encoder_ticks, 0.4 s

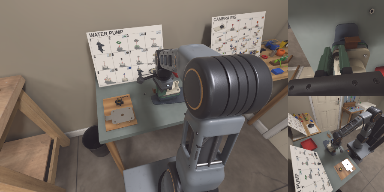R joints 7 8 114 0 58 76, 442 -46 98, 0 0 -100, 99 13 0, 15. Torso joints 424. Base. Head -14 49. Camera 16 147 590, 64 -16 -75, -25 -97 0
2125,2140,3344,2045,2708,2914,15,424,0,0,2048,1885,2601

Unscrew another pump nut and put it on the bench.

2127,2155,3326,2050,2711,3255,0,424,0,0,2048,1886,2601
